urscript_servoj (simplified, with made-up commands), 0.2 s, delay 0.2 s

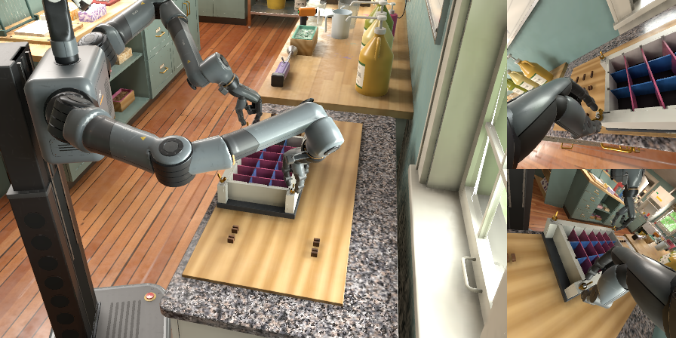R joints 67 53 -48 63 114 -95 -81, 631 -247 119, 0 0 -100, -27 96 0, 11, tips 17 25 124, 25 62 125, 6 44 75, -13 40 66. L joints 104 70 -112 129 52 -61 102, 558 129 119, 0 0 -100, -99 -13 -1, 10, tips 17 -27 124, 25 -62 125, 6 -44 75, -13 -40 67. Torso joints 688. Base. Camera 376 -1301 874, 11 83 -55, 99 -13 0
right: servoj([1.1715, 0.9207, -0.8436, 1.0939, 1.9835, -1.6533, -1.4158])
right: rq_move(225)
right: set_thumb([0.017, 0.025, 0.124])
right: set_index([0.025, 0.062, 0.125])
right: set_middle([0.006, 0.044, 0.075])
right: set_ring([-0.013, 0.040, 0.066])
left: servoj([1.8145, 1.2272, -1.9524, 2.2477, 0.9102, -1.0618, 1.7770])
left: rq_move(228)
left: set_thumb([0.017, -0.027, 0.124])
left: set_index([0.025, -0.062, 0.125])
left: set_middle([0.006, -0.044, 0.075])
left: set_ring([-0.013, -0.040, 0.067])
set_torso([0.688])
set_base([0.000, 0.000, 0.0000])

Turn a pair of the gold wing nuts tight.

right: servoj([1.1621, 0.9167, -0.8443, 1.0925, 1.9794, -1.6459, -1.4211])
right: rq_move(242)
right: set_thumb([0.017, 0.031, 0.124])
right: set_index([0.025, 0.060, 0.125])
right: set_middle([0.006, 0.044, 0.074])
right: set_ring([-0.013, 0.040, 0.067])
left: servoj([1.7995, 1.2206, -1.9566, 2.2453, 0.8870, -1.0573, 1.7893])
left: rq_move(241)
left: set_thumb([0.017, -0.030, 0.123])
left: set_index([0.025, -0.060, 0.125])
left: set_middle([0.006, -0.044, 0.076])
left: set_ring([-0.013, -0.040, 0.068])
set_base([0.000, 0.000, 0.0004])
